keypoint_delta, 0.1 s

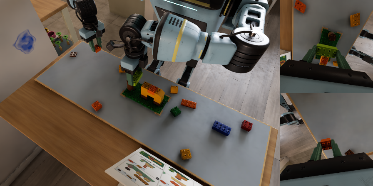R -217 594 694, 0 100 1, -68 1 -74, 30. L -14 522 442, 0 100 0, 46 0 89, 62. Base. Camera 660, 1 82 57, 100 -1 0

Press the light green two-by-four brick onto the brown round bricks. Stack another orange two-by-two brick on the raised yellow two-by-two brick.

R500500500480501478521500522 L481509527497501488500499510
